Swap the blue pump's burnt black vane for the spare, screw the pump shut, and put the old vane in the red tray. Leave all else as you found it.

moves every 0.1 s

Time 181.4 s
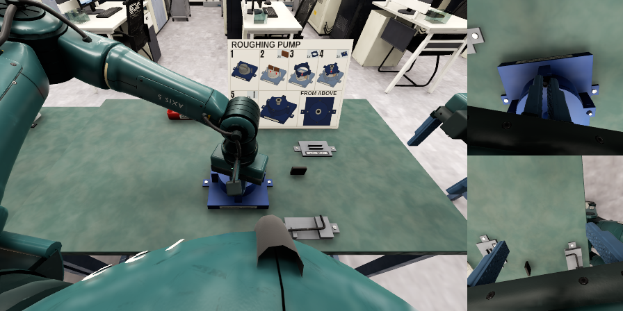C548 R596576313500600500500500400109e628519245 L500604317501600500411501545008e430523324 E510549

L499500500500562500500
L500500500500562499500e499503501
Re501502500 L500500500500558499500
L500500500500538500500
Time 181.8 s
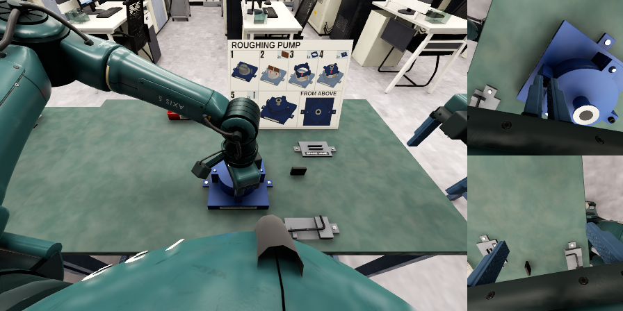C548 R596576313500600500501500400109e629519245 L500605317500600500477500597008e430524325 E510549

hold
hold
hold
L500500500500497500514
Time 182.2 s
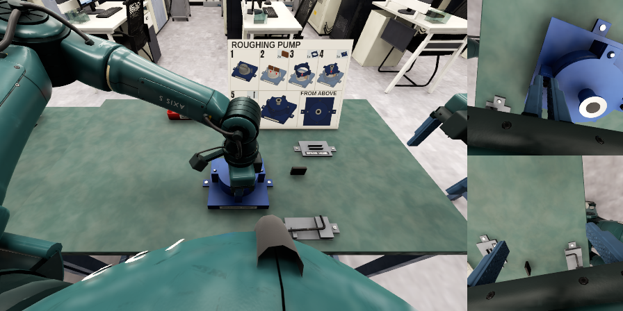C548 R596576313500600500500500400109e629519245 L500605317500600500490500599008e430524325 E510549

L500500500500491500500
L500500500500473500500
L500500500500454500500e502495499
L500500500500443501500
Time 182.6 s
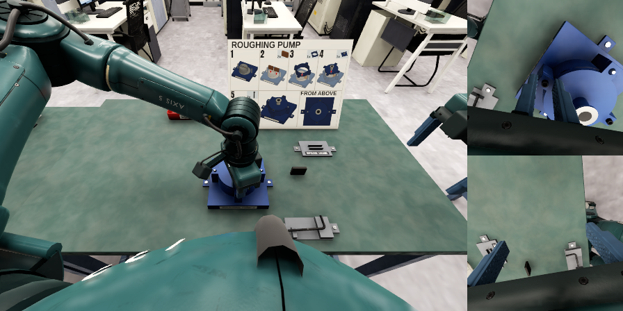C548 R596576313500600500500500400109e629519245 L500605317500600500464500593022e430524325 E510549

L500500500500441501500
L500500500500441501500
L500500500501440501500
L500500500501442501500
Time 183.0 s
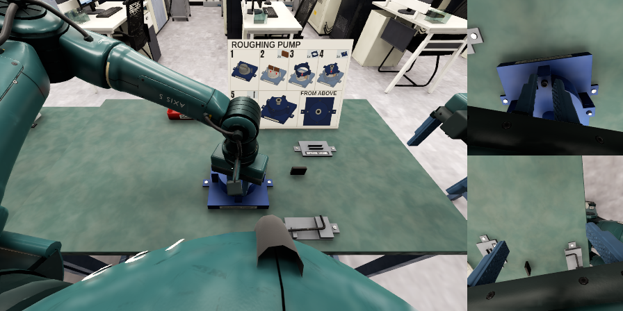C548 R596576313500600500500500400109e629519245 L500604317500600500403500525022e431523324 E510549

L500500500500442500500e501495499
L500500500500441500500
L500500500500441501500
L500500500500441501500
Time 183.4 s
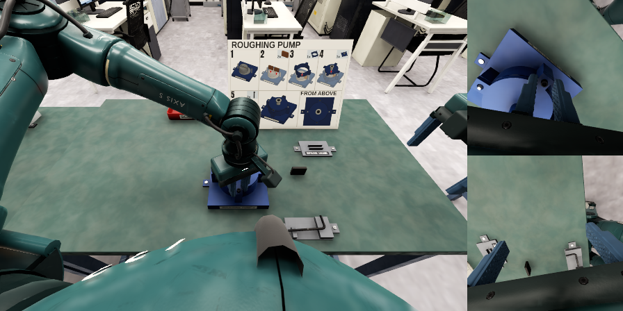C548 R596576313500600500500500400109e629519245 L500605317500600500417500445022e431521324 E510549

L500500500500441501500e502494499
L500500500501441500500
L500500500501441501500
L500500500500440501500
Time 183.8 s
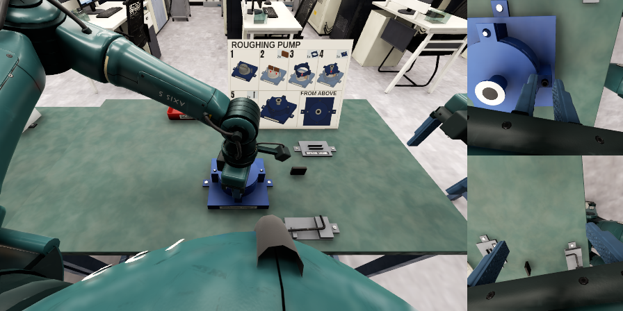C548 R596576313500600500500500400109e629519245 L500605317500600500486500401022e432519324 E510549

L500499500500441501500
L500499500500441500500e502493498
L500500500501441501500
L500500500500440501500
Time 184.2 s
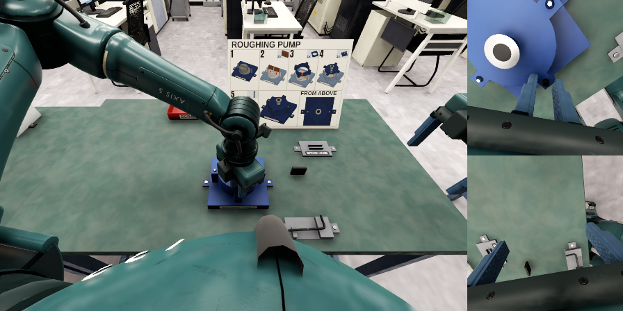C548 R596576313500600500500500400109e629519245 L500604317500600500565500424022e433517323 E510549

L500500500500442501500
L500500500500441501500
L500500500501441501500e504491498
L500500500501441501500
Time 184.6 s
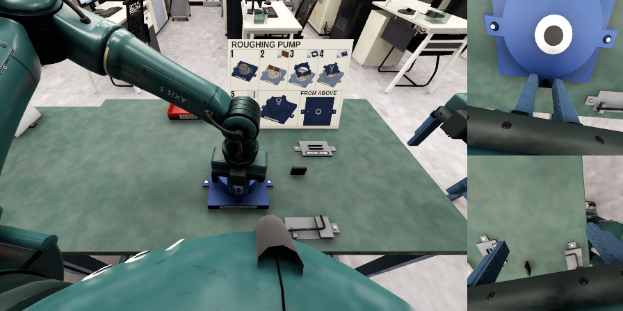C548 R596576313500600500500500400109e629519245 L500604317500600500600500499022e434515323 E510549

L500500500500442501500
L500500500500441500500
L500500501500445500478e504491497
L500500500500463500500
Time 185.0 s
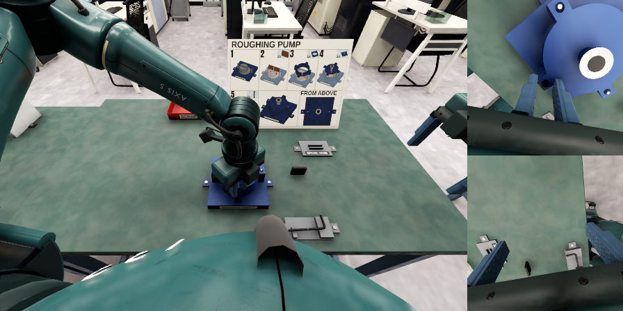C548 R596576313500600500500500400109e629519245 L500604317500600500569500572020e436512322 E510549

L500500500500484501500
hold
hold
hold
hold
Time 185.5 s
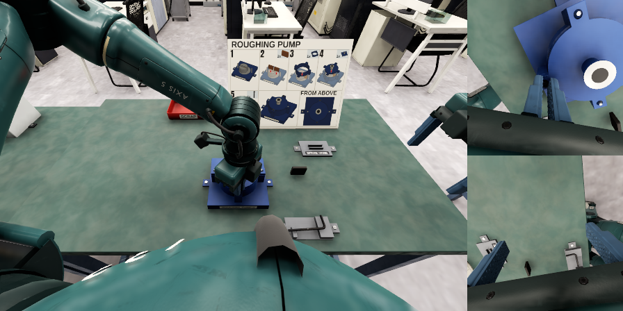C548 R596576313500600500500500400109e629519245 L500604317500600500558500581009e436511322 E510549

L500500500500524499500
L500500499500548499500
L500500499500559499500
L500500499499559500500
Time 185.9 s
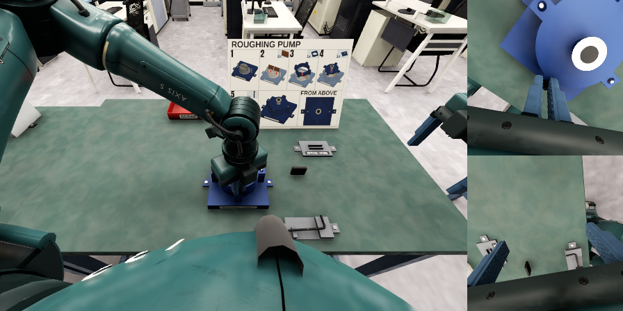C548 R596576313500600500500500400109e629519245 L501604317500600500592500540009e435513322 E510549

L499500499499560500500e497506502
L499500499499560499500
L499500499500560499500
L499500499500560499500
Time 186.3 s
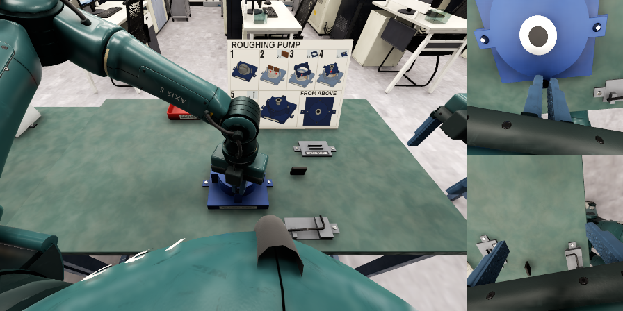C548 R596576313500600500500500400109e629519245 L501605317500600500590500457009e433516323 E510549

L499500499500560499500e497505501
L499500499499560500500
L499500499499559500500
L499500500499560500500e498504501
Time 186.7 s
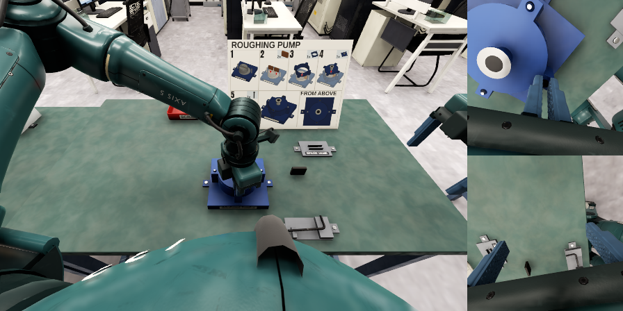C548 R596576313500600500500500400109e629520245 L501605317500600500528500404009e432519324 E510549

L499500500500560499500
L499500500500560499500
L499500500500560499500
L499500500500560500500e500501500
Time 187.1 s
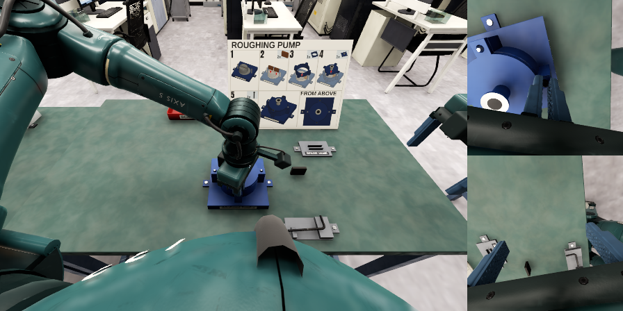C548 R596576313500600500500500400109e629520245 L501605317500600500445500416009e431521324 E510549

L499500500500560500500
L499500500500560500500
L500500499499560499500
L500500499499560499500e499502500
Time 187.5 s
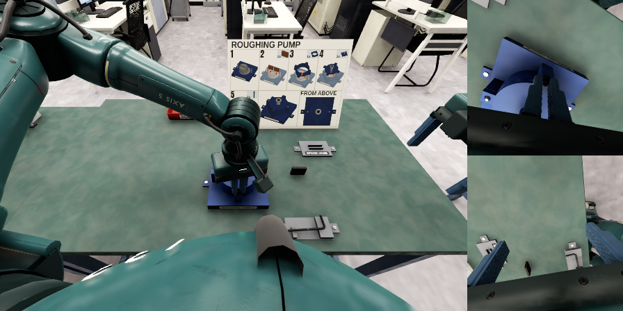C548 R596576313500600500500500400109e629519245 L500605317500600500401500486009e431522324 E510549

L499500500500560500500
L499500500500561500500
L499500500500560500500
L499500500500560499500e500501500
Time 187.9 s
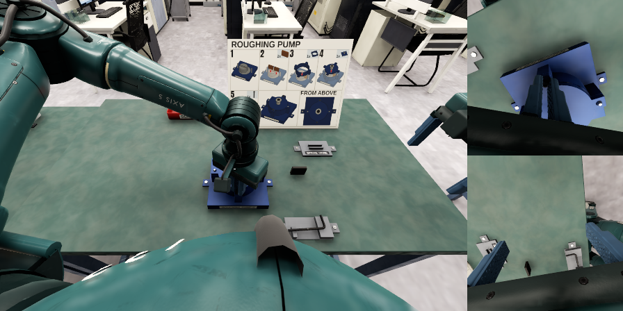C548 R596576313500600500500500400109e629519245 L500604317500600500418500557009e430524324 E510549

L500500500500560499500
L500500500500555499500
L500500500500536500500
L500500500500515500513
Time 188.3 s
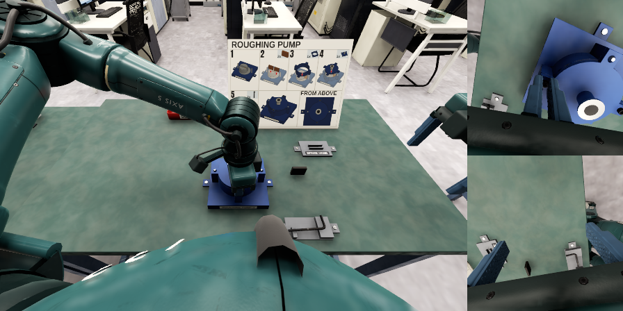C548 R596576313500600500500500400109e629519245 L500604317500600500487500599009e430524325 E510549

hold
hold
hold
hold
hold
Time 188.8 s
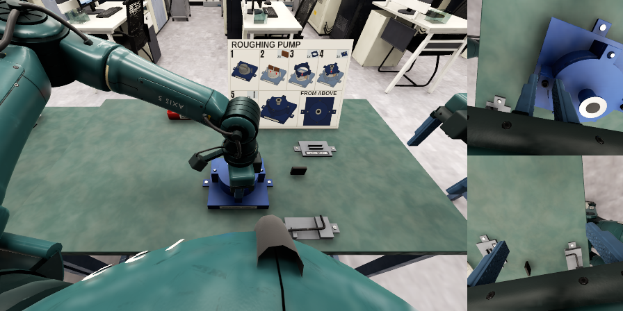C548 R596576313500600500500500400109e629519245 L500604317500600500490500599022e430524325 E510549

L500492500500490500500
L500483500500479500500
L502475502500468501500
L504474504500461501500e502481496
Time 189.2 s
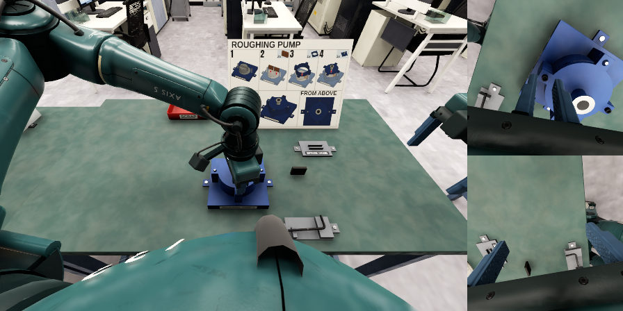C548 R596576313500600500500500400109e629519245 L501599317500600500464500593022e429521324 E510549

L511482511500457501500e509485498
L517492518500456500500e515493500
L521499522500455500500
L522500523500455500503
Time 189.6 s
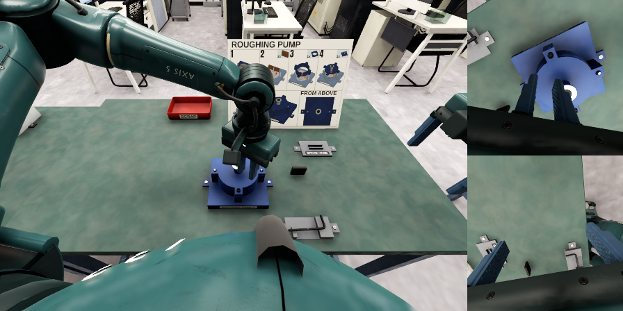C548 R596576313500600500500500400109e629519245 L507593324500600500416500555022e434517324 E510549

L522500522500456501500
L521500522501457501500
L522501523501456500500e524499500
L522501523500456500500e524499499
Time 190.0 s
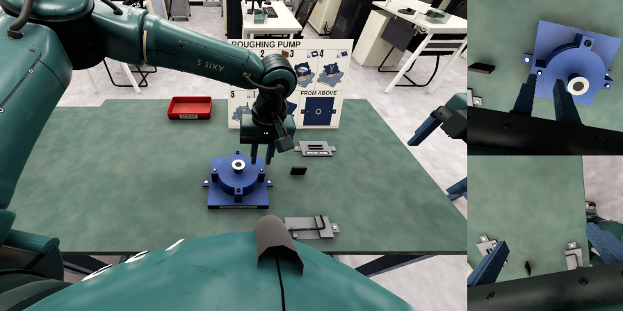C548 R596576313500600500500500400109e629519245 L514593332499600500400499502025e444518324 E510549

L521501522500456500500
L521502520500458499500
L521505515500462495500
L520508508499466492500
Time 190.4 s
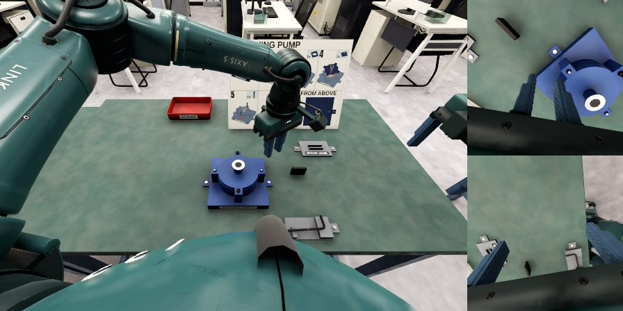C548 R596576313500600500500500400109e629519245 L524595341503600499421502439025e453519324 E510549

L519512503498469489500
L520513501497470487500
L520514500495470486500
L520513500494471486500
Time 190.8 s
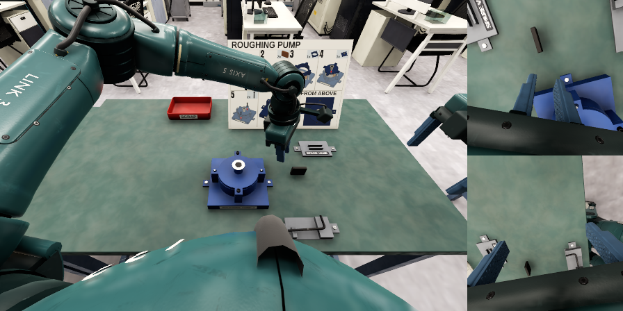C548 R596576313500600500500500400109e629519245 L533600342520598499456509411025e452524325 E510549

L520513500493472486500e496509502
L519513499492473486500e496510502
L515510499492478489500e498510502
L511507500493485492500e499507501
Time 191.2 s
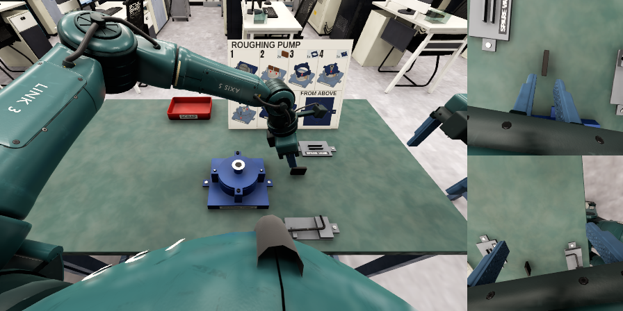C548 R596576313500600500500500400109e629520245 L540605342538592500493503400025e451528326 E510549

L506503501496492495500e499502500
L502502500499497498500e499501500
hold
hold
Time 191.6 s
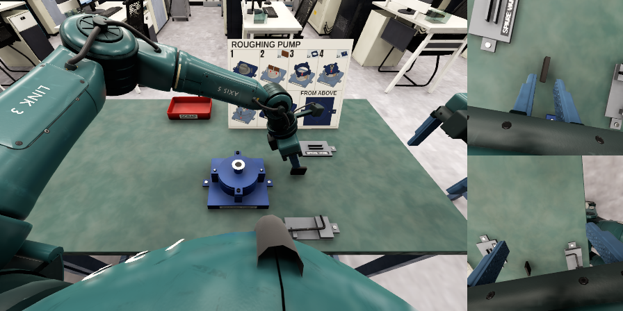C548 R596576313500600500500500400109e629519245 L542606342543591500500500400025e451528326 E510549

L504508500500500500496
L507516500500500500495
L508519500
L508516501
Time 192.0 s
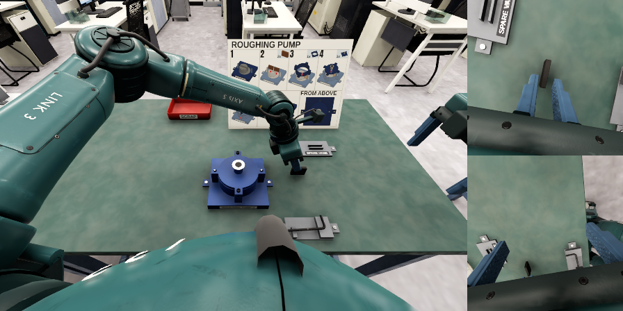C548 R596576313500600500500500400109e629519245 L544611342542591500500500400020e453532325 E510549

L507514500
L506513499
L504509500
hold
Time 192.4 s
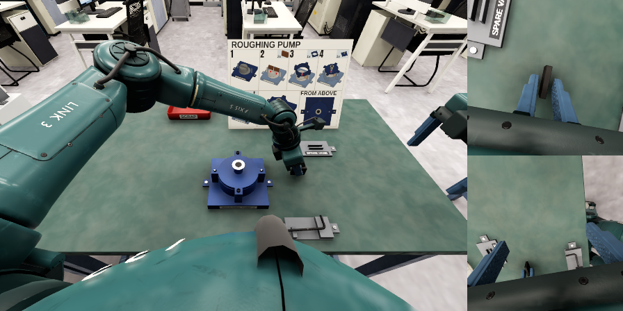C548 R596576313500600500500500400109e629519245 L547616342542591500500500400020e457536325 E510549

hold
hold
L500500500500500500480
hold
hold
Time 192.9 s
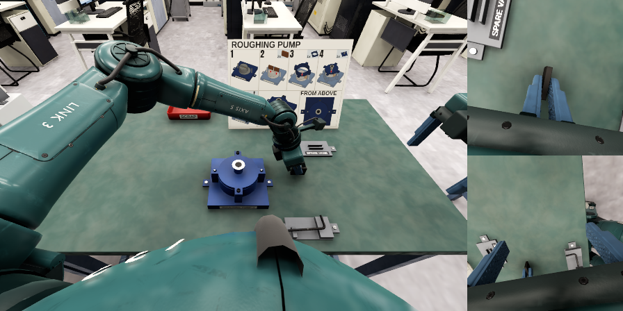C548 R596576313500600500500500400109e629519245 L547616342542591500500500400011e457536325 E510549

hold
hold
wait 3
L500488500
L500476500
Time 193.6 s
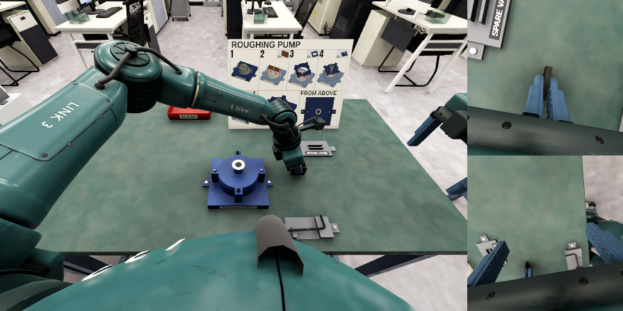C548 R596576313500600500500500400109e629519245 L547615342542591500500500400007e457535325 E510549

L500462501
L500455500
L499451501
L500454500
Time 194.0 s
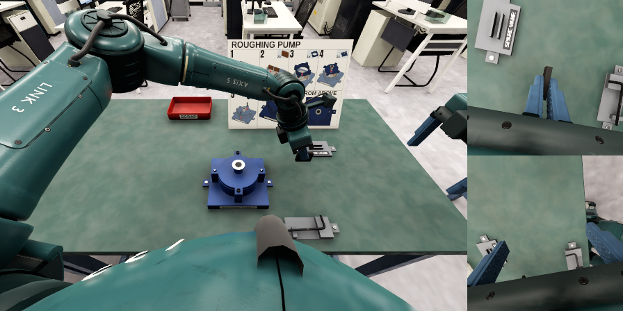C548 R596576313500600500500500400109e629519245 L547597342543590500500500400007e453526325 E510549

L500461500
L500473499
L500486500
hold
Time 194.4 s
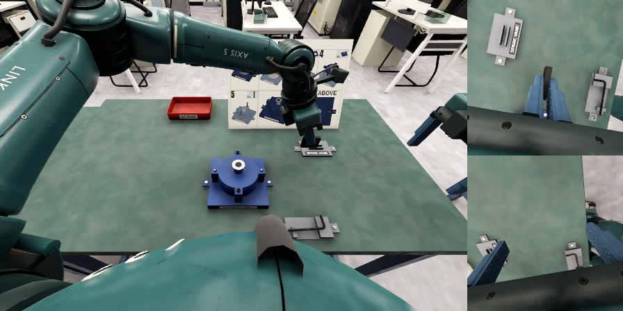C548 R596576313500600500500500400109e629519245 L547585342543591500500500400007e452520324 E510549

L500500500
hold
B499500499
B499502490
B498506473
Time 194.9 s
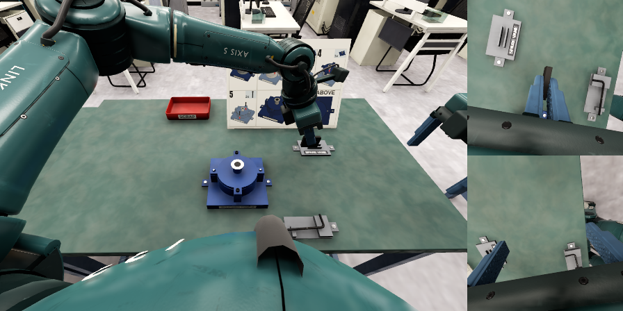C548 R596576313500600500501500400109e629519246 L547585342543590500500500400007e451520323 E510549

B497511455
B496515441
B496516436
B496515439
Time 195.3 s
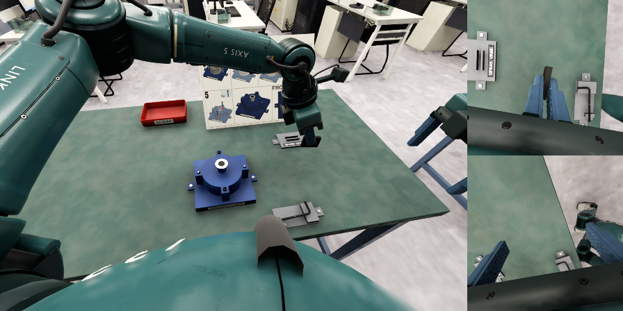C548 R596576313500600500500500400109e629520245 L547585342542591500500500400007e452520324 E510549

B496513448
B497509463
B499504483
hold
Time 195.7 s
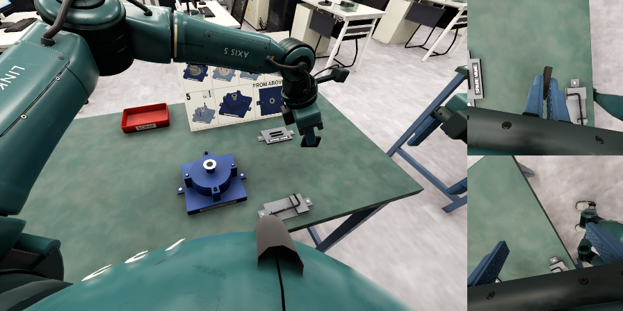C548 R596576313500600500500500400109e629520245 L547585342542591500500500400007e452520324 E510549

hold
hold
hold
L487500501500496500500
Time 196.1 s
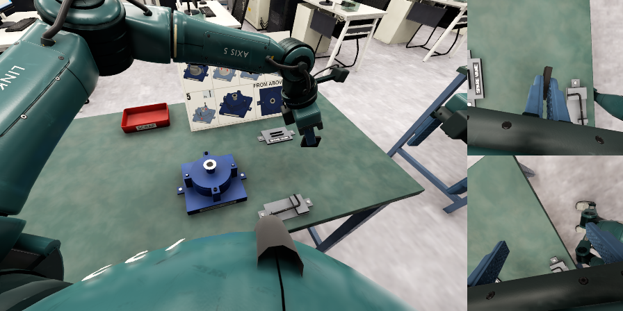C548 R596576313500600500500500400109e629519245 L546585342543591500501500400007e452520324 E510549

L472501503500491500500
L457501505500487500500
L448501505500484500500
L443501505500482500500
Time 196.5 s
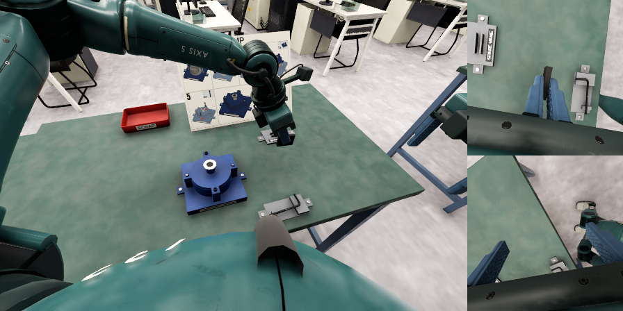C548 R596576313500600500500500400109e629519245 L528585344542590509521500402007e437514323 E510549

L442502505499482501500
L442502505499482501500e456485485
L442502505500482501500e457486482
L442502505500482501500e457490480
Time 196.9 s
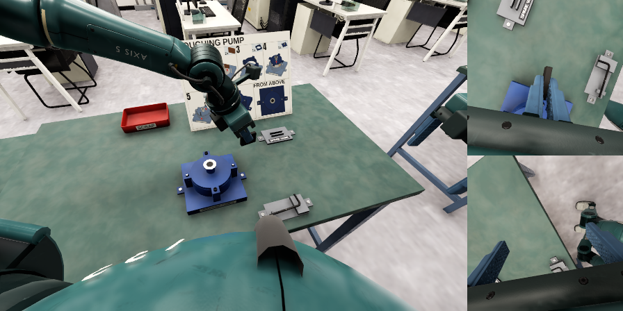C548 R596576313500600500500500400109e629519245 L504586346538590519545500411007e418508317 E510549

L441502505499482501500e453501480
L441502505499482501500e450512479
L441502505500482501500e448521476
L442502505500482500500e451526473
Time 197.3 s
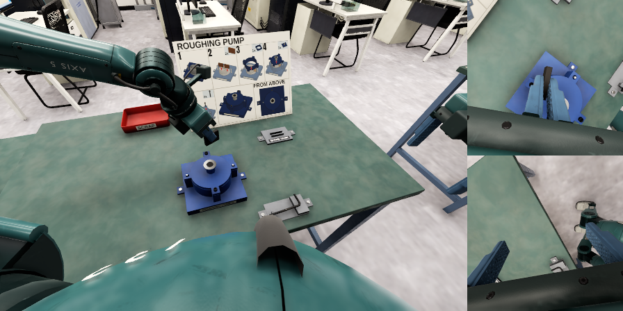C548 R596576313500600500500500400109e629519245 L482587347533590527564499423007e398512308 E510549

L441502506500482500500e454526469
L441502506500482501500
L441502505500482501500e465523465
L441501506500482501500e467526463
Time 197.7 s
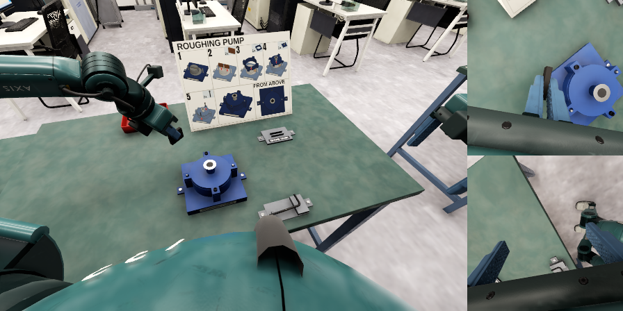C548 R596576313500600500500500400109e629519245 L455588350524590535584499445007e380522294 E510549

L442502506500482501500e473522464
L442503511500482501500e480515468
L445504518500483501500
L449506527500484500500
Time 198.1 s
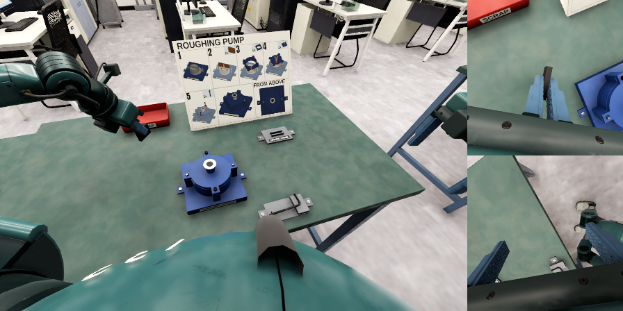C548 R596575313500600500500500400109e629519245 L431588355514591540595499468007e371530281 E510549

L455508535500485500500
L462510543500486501500
L471510548500489501500
L478510552500491500500
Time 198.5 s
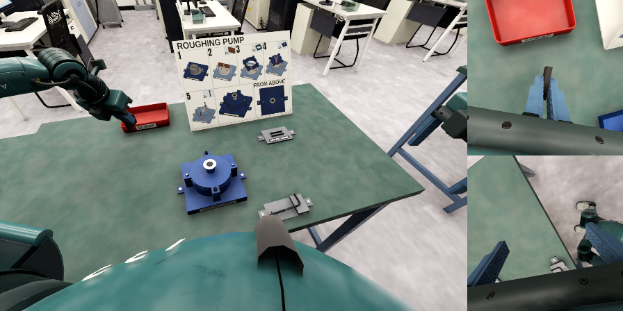C548 R596575313500600500500500400109e629519245 L416593373507591541599499486007e374529285 E510549

L483510555501493500500e524491536
L485511556501493501500
L486511556501493501500
L486512555501494500500
